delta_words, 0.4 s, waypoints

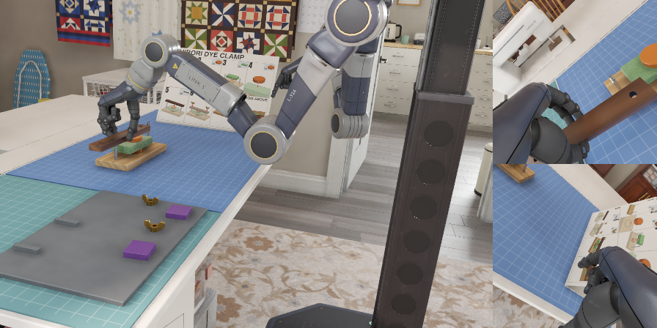R 163 271 1504, 0 100 0, -96 0 28, 72, tips 15 -12 123, 15 105 124, 6 43 75, -9 41 66, -21 39 60. L -281 308 1063, 0 100 0, 95 0 -31, 27, tips 15 -25 124, 24 -67 126, 6 -67 126, -10 -41 57, -22 -41 51. Base. Camera 435, 2 32 95, 100 -6 0

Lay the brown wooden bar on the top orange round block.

R right 0 tipaway 0 open 1t500500500i500500501m500501500l500500500 L left 10 up 1 away 100 cw 1 close 15t501485496i499508498m500507498r499499499l501501501 B500500500
